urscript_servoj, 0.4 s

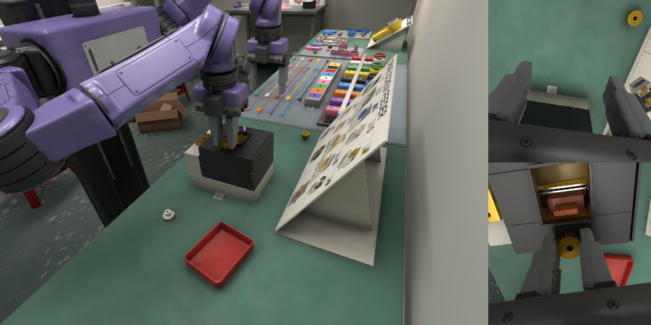R joints 85 33 106 104 -43 -131 -156, 465 -86 934, 0 0 -100, 100 6 0, 24. L joints 137 38 51 108 -31 -90 -10, 464 161 962, 0 1 -100, 100 0 0, 76. Torso joints 661. Base. Camera 729 -513 1244, -37 71 -60, 90 43 -5
servoj([1.4884, 0.5829, 1.8482, 1.8198, -0.7511, -2.2808, -2.7168]) # right
rq_move(190) # right
servoj([2.3957, 0.6624, 0.8833, 1.8899, -0.5349, -1.5673, -0.1793]) # left
rq_move(49) # left
set_torso([0.661])
set_base([0.000, 0.000, 0.0000])

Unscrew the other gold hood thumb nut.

servoj([1.4786, 0.5794, 1.8582, 1.8174, -0.7502, -2.2932, -2.7730]) # right
rq_move(254) # right
servoj([2.3948, 0.6613, 0.8834, 1.8884, -0.5345, -1.5674, -0.1797]) # left
set_base([0.000, 0.000, -0.0001])
